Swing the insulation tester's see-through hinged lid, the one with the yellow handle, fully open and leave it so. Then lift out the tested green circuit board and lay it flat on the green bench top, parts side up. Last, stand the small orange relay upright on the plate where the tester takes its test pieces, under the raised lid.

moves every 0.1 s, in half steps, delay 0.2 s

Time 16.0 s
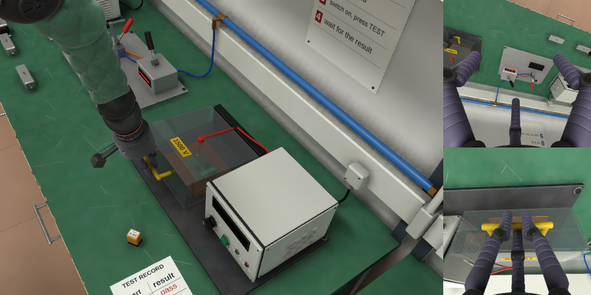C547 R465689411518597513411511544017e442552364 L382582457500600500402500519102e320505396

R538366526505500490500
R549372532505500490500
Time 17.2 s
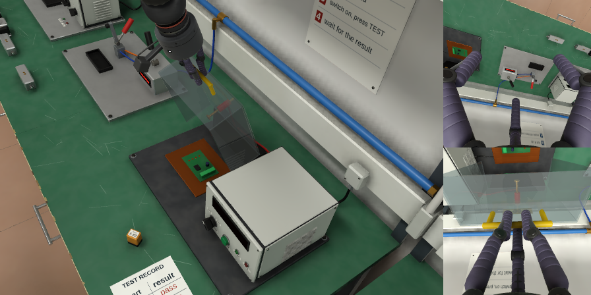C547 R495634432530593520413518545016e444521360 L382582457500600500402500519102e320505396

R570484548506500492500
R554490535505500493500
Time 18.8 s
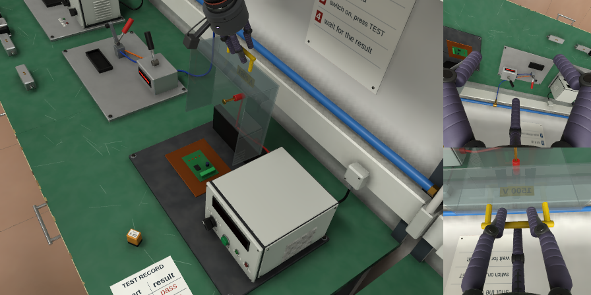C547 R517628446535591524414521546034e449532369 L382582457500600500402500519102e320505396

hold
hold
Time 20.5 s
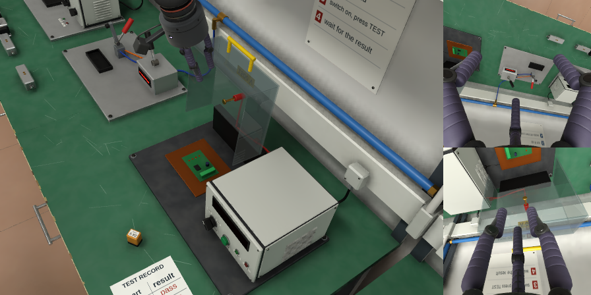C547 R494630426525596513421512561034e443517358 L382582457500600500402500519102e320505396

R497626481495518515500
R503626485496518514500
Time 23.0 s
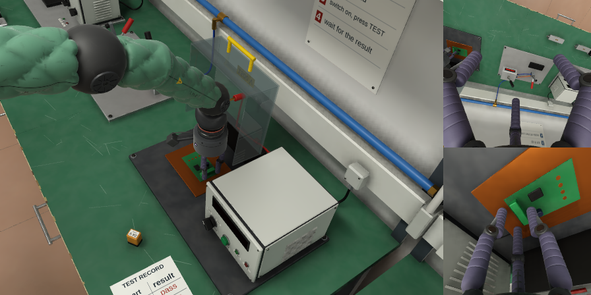C547 R502707423500600500444500583034e456589374 L382582457500600500402500519102e320505396

hold
hold
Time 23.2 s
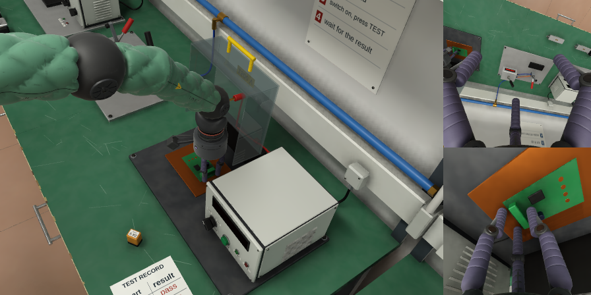C547 R502709423500600500444500583034e455591374 L382582457500600500402500519102e320505396

R497494497500500500479
hold
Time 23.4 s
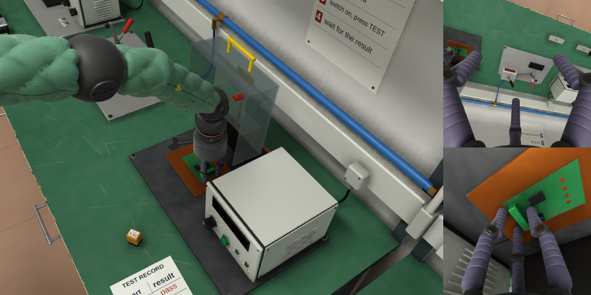C547 R502709423500600500443500582034e455592374 L382582457500600500402500519102e320505396

hold
hold
R496496498
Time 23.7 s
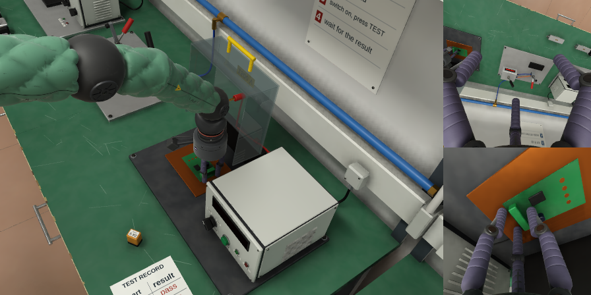C547 R502709423500600500443500583034e455592374 L382582457500600500402500519102e320505396

hold
hold
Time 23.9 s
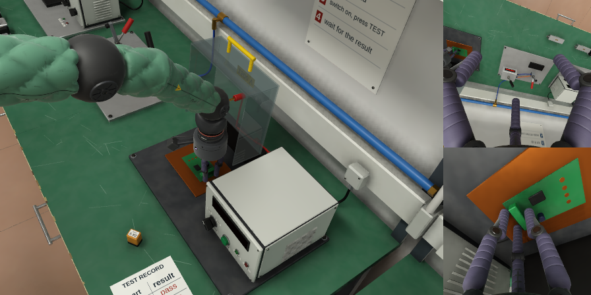C547 R502709423500600500444500583020e455592374 L382582457500600500402500519102e320505396

hold
R496480498
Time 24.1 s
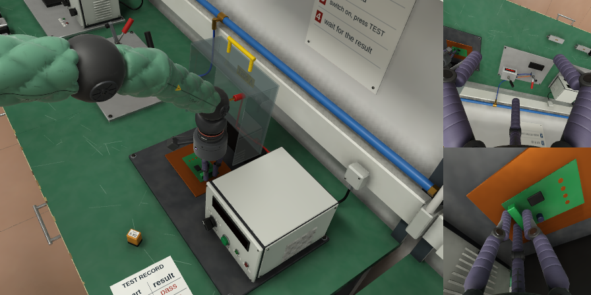C547 R502709423500600500444500583019e455592374 L382582457500600500402500519102e320505396

R495466497
R482456489
R465456480
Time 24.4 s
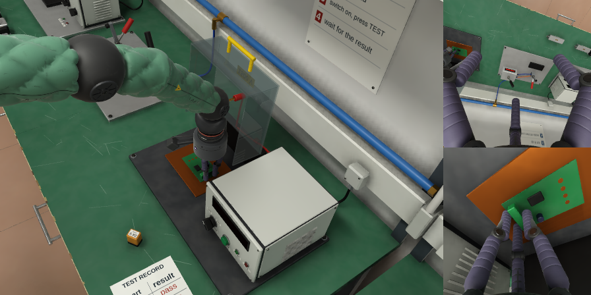C547 R502709423500600500444500583019e455591374 L382582457500600500402500519102e320505396

R450468472
R450476472
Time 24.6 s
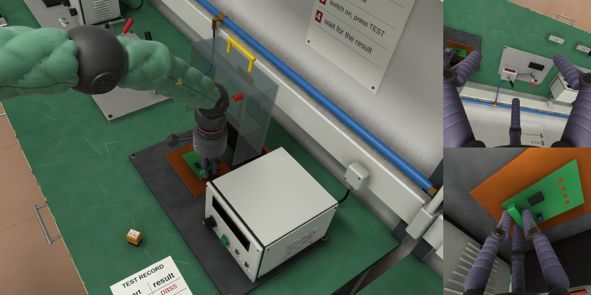C547 R501706423500600500443500582019e456586374 L382582457500600500402500519102e320505396

R462488477
hold
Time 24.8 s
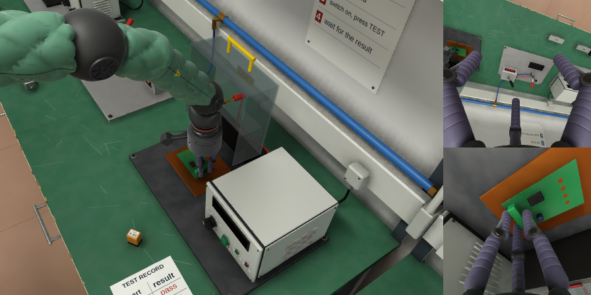C547 R498703420500600500443500582019e457579373 L382582457500600500402500519102e320505396

hold
hold
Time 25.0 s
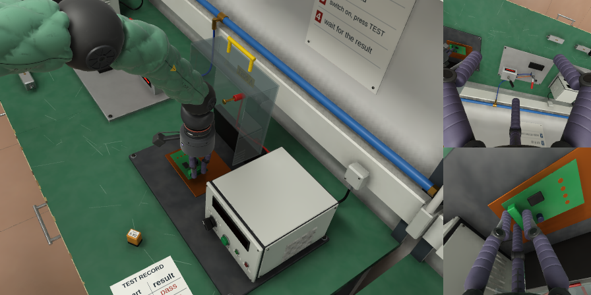C547 R494702418500600500443500582019e457575372 L382582457500600500402500519102e320505396

hold
hold
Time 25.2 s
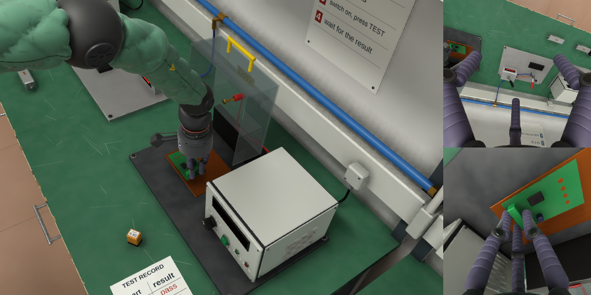C547 R493702418500600500443500582019e457575372 L382582457500600500402500519102e320505396

R478496487
R456496477
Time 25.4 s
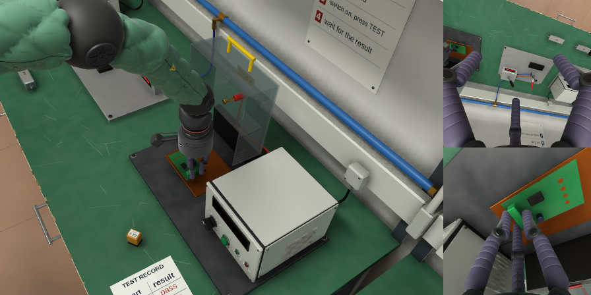C547 R493702418500600500443500583019e457575372 L382582457500600500402500519102e320505396

R429498460
R412496452
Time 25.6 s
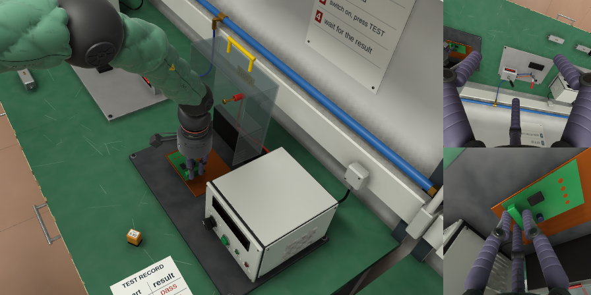C547 R492702417500600500444500583019e457574372 L382582457500600500402500519102e320505396

R398498442
R391498440
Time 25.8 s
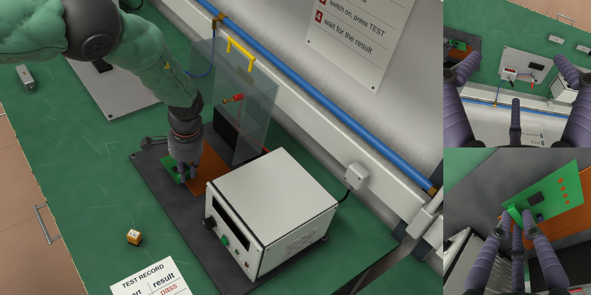C547 R486702414500600500444500583019e456571371 L382582457500600500402500519102e320505396

R387498439
R388498440e477476488
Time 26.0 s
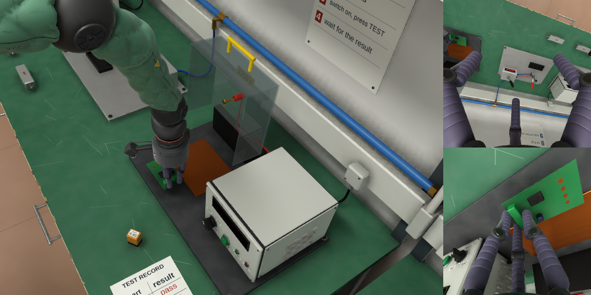C547 R477702409500600500444500583019e455567369 L382582457500600500402500519102e320505396

R398508445e478488490
R414520452e475510490
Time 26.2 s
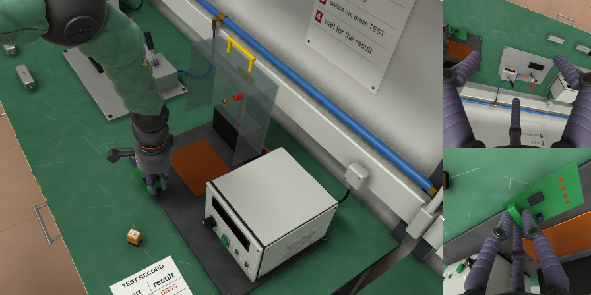C547 R468702404500600500443500583019e453563368 L382582457500600500402500519102e320505396

R443538467e482532494
R472548482
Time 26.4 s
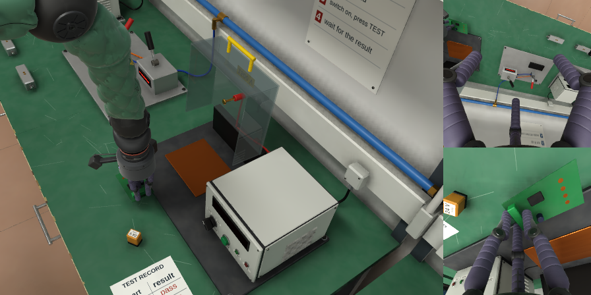C547 R459703399500600500443500582019e451561366 L382582457500600500402500519102e320505396

R489546493
R496536498
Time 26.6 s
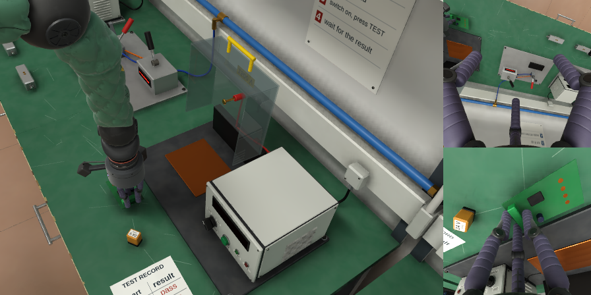C547 R454707396500600500443500582019e449563365 L382582457500600500402500519102e320505396

R497518500
R497506497502500499514
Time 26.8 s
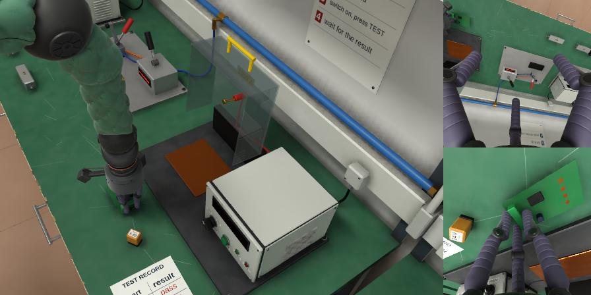C547 R454711396500600500444500583019e449567366 L382582457500600500402500519102e320505396

hold
hold
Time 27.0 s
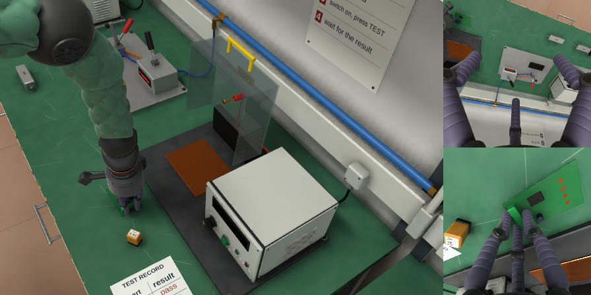C547 R454713396500600500443500582019e449570366 L382582457500600500402500519102e320505396

hold
hold
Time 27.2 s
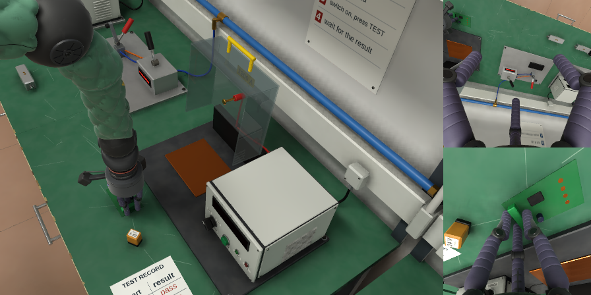C547 R454713396500600500444500583019e449570366 L382582457500600500402500519102e320505396

hold
hold
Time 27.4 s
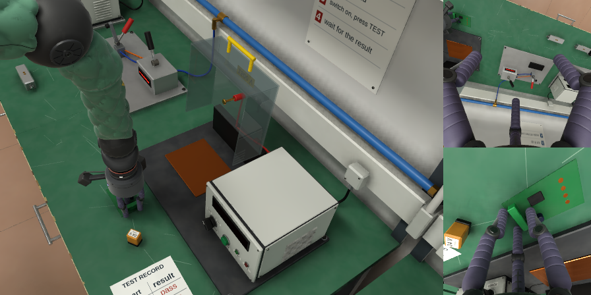C547 R454713396500600500444500583033e449570365 L382582457500600500402500519102e320505396

hold
R497474500
R497448497
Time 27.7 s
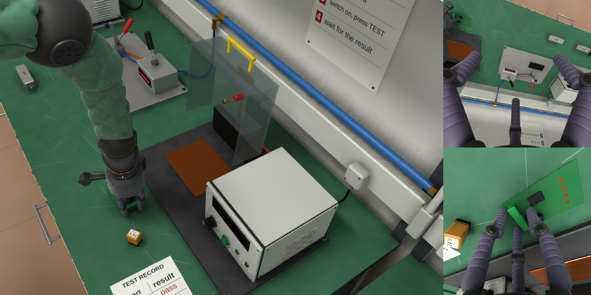C547 R454713396500600500444500583033e449570365 L382582457500600500402500519102e320505396

R499422490
R500412479500496500505
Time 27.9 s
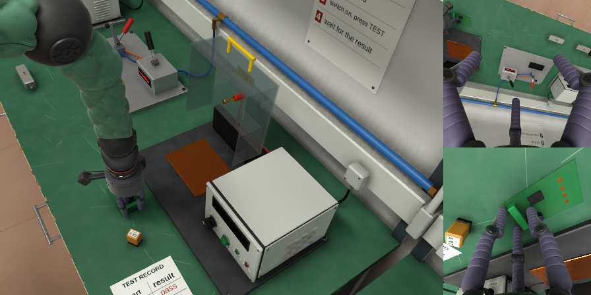C547 R454712396500600500444500583033e449570365 L382582457500600500402500519102e320505396

R502430469500484500500
R506456461498470501511
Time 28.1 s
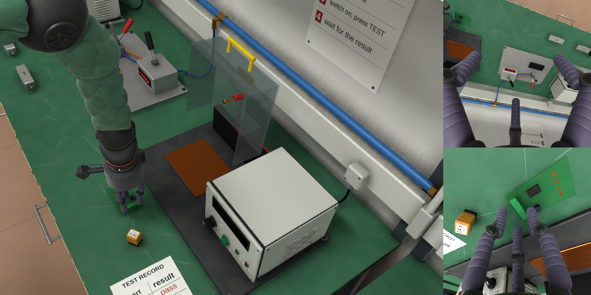C547 R454705395500600500443500582033e448564364 L382582457500600500402500519102e320505396

R508482454498460501500
R511494448500456500516
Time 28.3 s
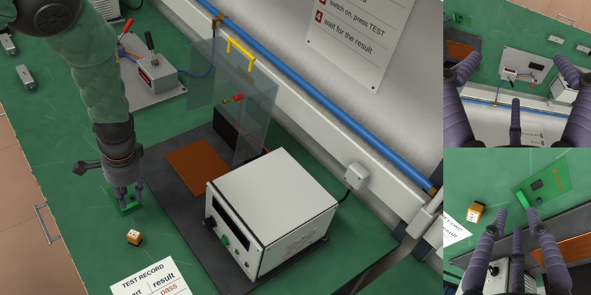C547 R455699393501600500439500579033e448557362 L382582457500600500402500519102e320505396

R512500443500456500500
R511500438500456500504
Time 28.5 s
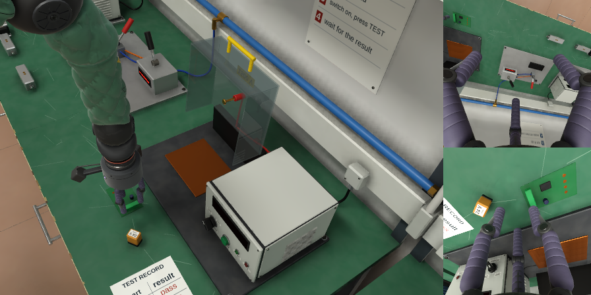C547 R456698389500600500430500571048e450554360 L382582457500600500402500519102e320505396

R510500441500458500500
R510500444500460500500
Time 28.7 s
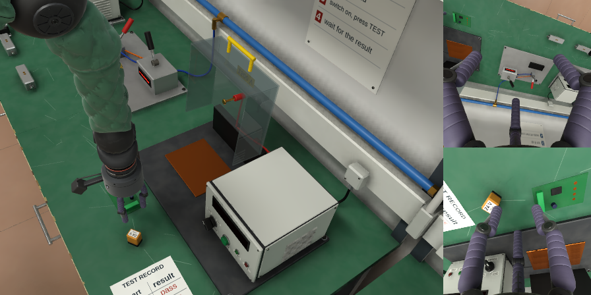C547 R457698384500600500421500561051e451554357 L382582457500600500402500519102e320505396

R509500455500468500503
R505500466500476500500
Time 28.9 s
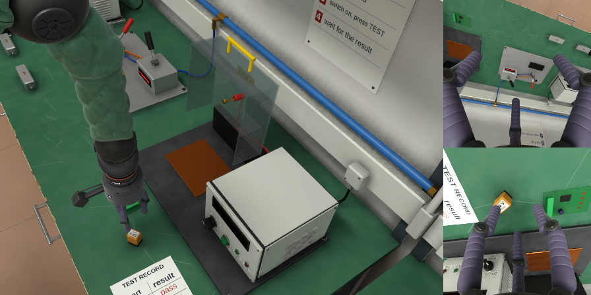C547 R458698379500600500414500551053e453554354 L382582457500600500402500519102e320505396

R502498477499486498500
R498498488
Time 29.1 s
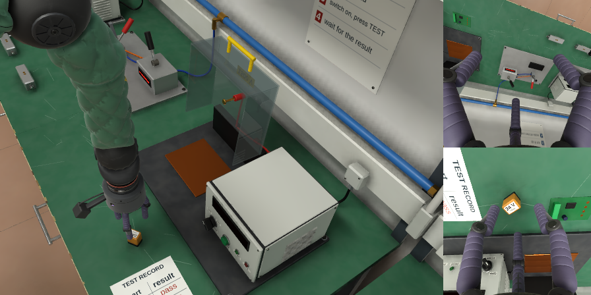C547 R459699375500600500409499542056e454553352 L382582457500600500402500519102e320505396

hold
hold
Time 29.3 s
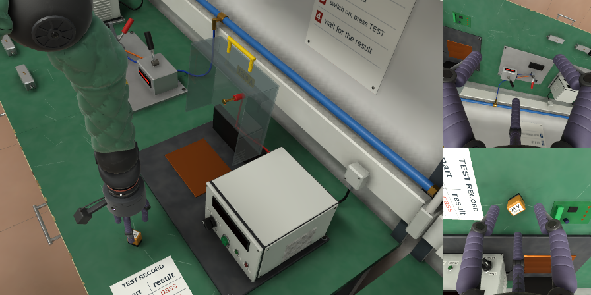C547 R459699374500600500408500538056e455553350 L382582457500600500402500519102e320505396

hold
hold
hold
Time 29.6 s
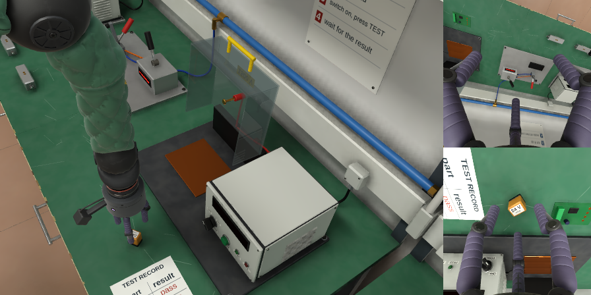C547 R459699373500600500408500538056e454553350 L382582457500600500402500519102e320505396

R499498498
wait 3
R499512498
R497528500
R497544500
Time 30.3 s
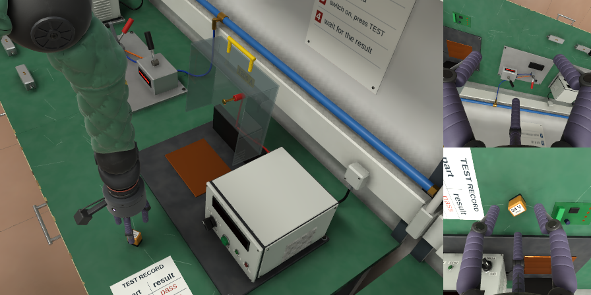C547 R460699374500600500408500538056e455554350 L382582457500600500402500519102e320505396

R497546500500498500500
R499540498
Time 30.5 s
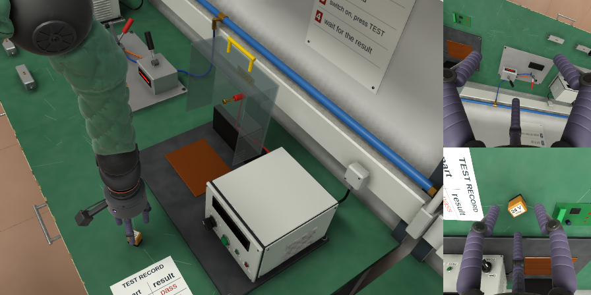C547 R460701374500600500408500538056e455556351 L382582457500600500402500519102e320505396

R497532497
hold
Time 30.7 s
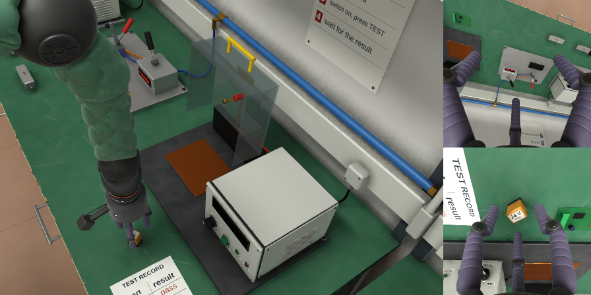C547 R460706374500600500407500538056e455560351 L382582457500600500402500519102e320505396

R496506498
R497498500
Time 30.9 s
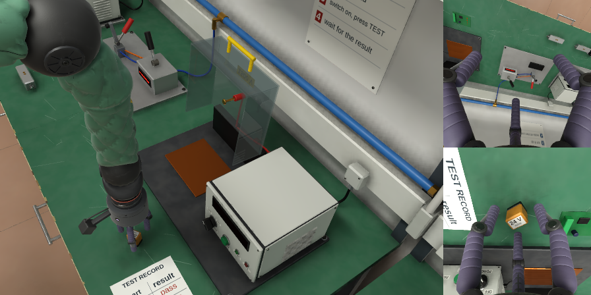C547 R460709374500600500407500537056e455563351 L382582457500600500402500519102e320505396

R497496500500500500463
hold
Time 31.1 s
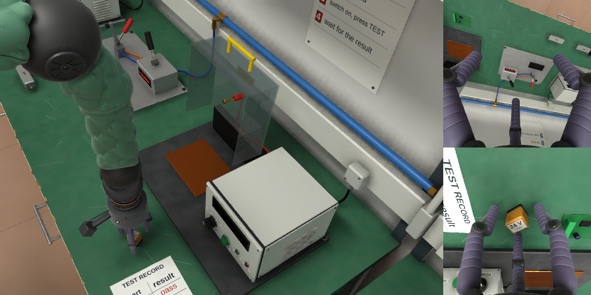C547 R460710374500600500407500537056e455565351 L382582457500600500402500519102e320505396

hold
hold
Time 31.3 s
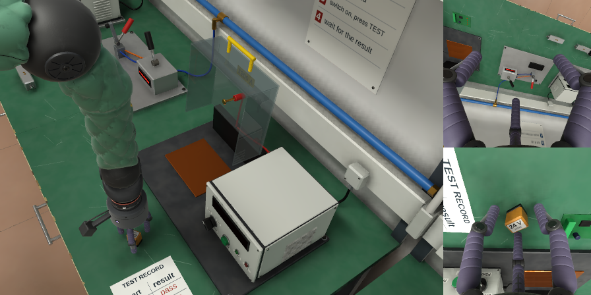C547 R460710374500600500407500537056e455565351 L382582457500600500402500519102e320505396

hold
hold
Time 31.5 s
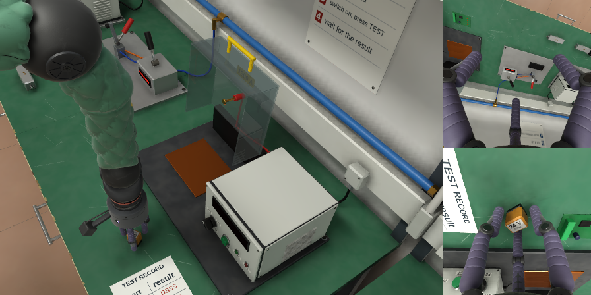C547 R460710374500600500407500537035e455565352 L382582457500600500402500519102e320505396

hold
hold
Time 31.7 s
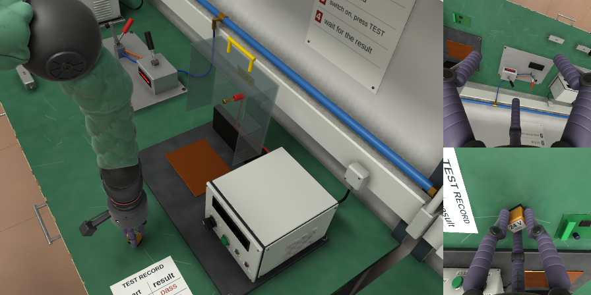C547 R460710374500600500407500537026e455565352 L382582457500600500402500519102e320505396

R499482498502500499504
R500464500
R505444509
R510438521
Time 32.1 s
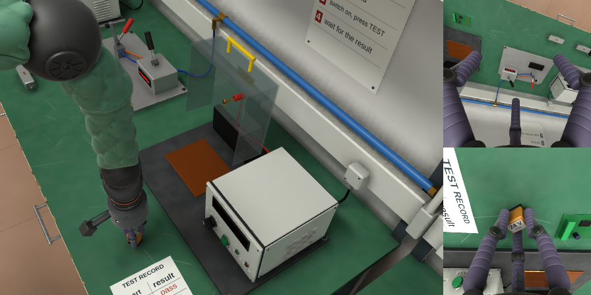C547 R460710374500600500407500537026e455564351 L382582457500600500402500519102e320505396

R517450535
R522468541
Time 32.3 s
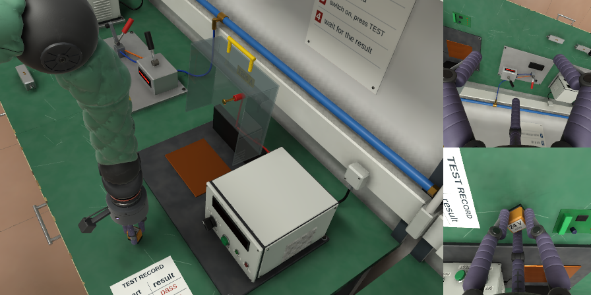C547 R460706374500600500407500537026e455560351 L382582457500600500402500519102e320505396

R514484532
R509492516
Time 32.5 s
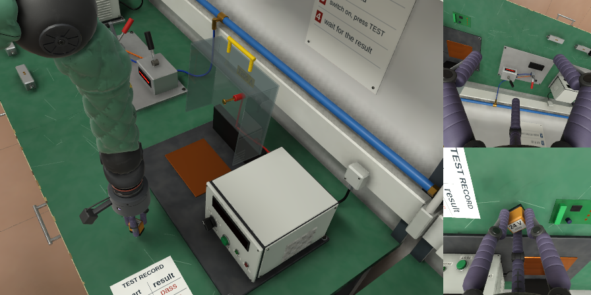C547 R462701377501600500407500537026e456556352 L382582457500600500402500519102e320505396

hold
hold
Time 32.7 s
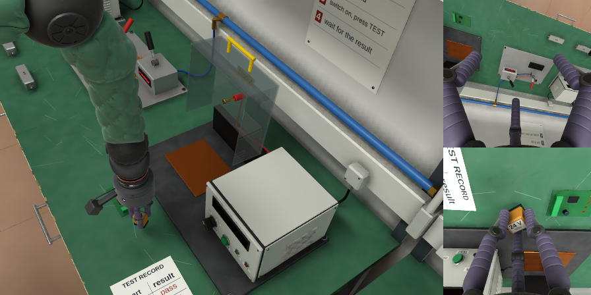C547 R464699381500600500407500537026e457555355 L382582457500600500402500519102e320505396

hold
hold
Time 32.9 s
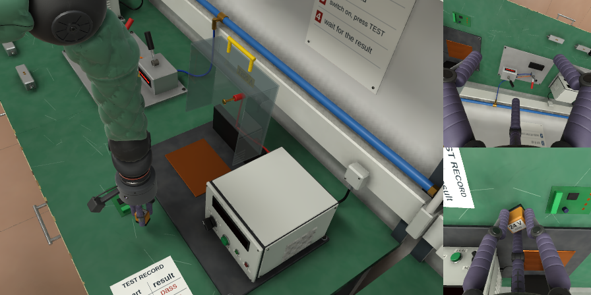C547 R464699381500600500407500537026e457555355 L382582457500600500402500519102e320505396

R510498521
R525498545500498500500
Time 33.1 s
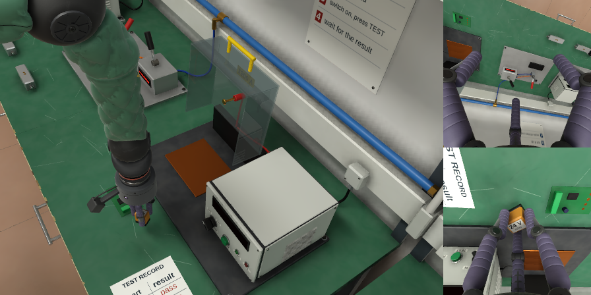C547 R464699381500600500407500537026e457555355 L382582457500600500402500519102e320505396

R544496576500496500500
R555496595500494500500
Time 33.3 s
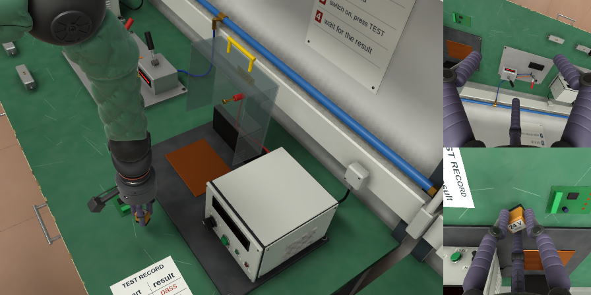C547 R465699382500600500407500537026e457555356 L382582457500600500402500519102e320505396

R564496609500492500500
R566498614502492499500
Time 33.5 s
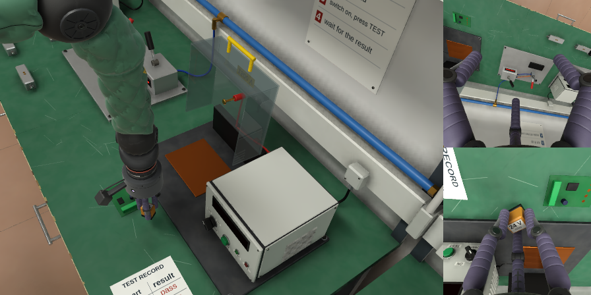C547 R468699388500600500407500536026e459556359 L382582457500600500402500519102e320505396

R567496619502492499500
R569496618502492499500
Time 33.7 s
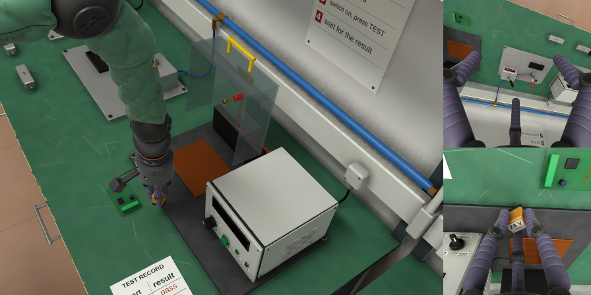C547 R474699397500600499406500534026e460558364 L382582457500600500402500519102e320505396

R567494616502492499500
R564498609502492499500
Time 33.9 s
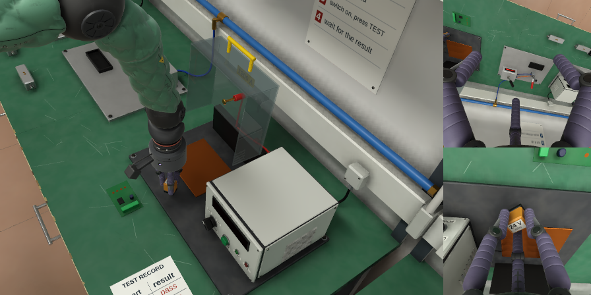C547 R480700407500600499405500532026e459562369 L382582457500600500402500519102e320505396

R550510586502494499500
R533526561502496499500
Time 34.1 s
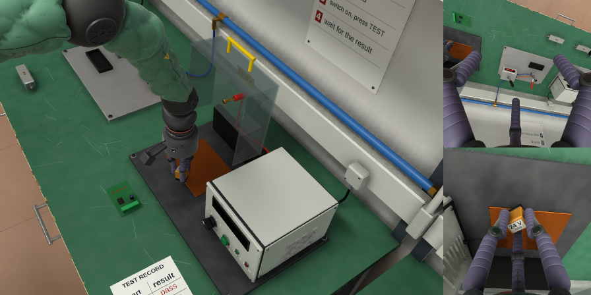C547 R486700417500600499405500530026e458568373 L382582457500600500402500519102e320505396

R516532531
R505530512
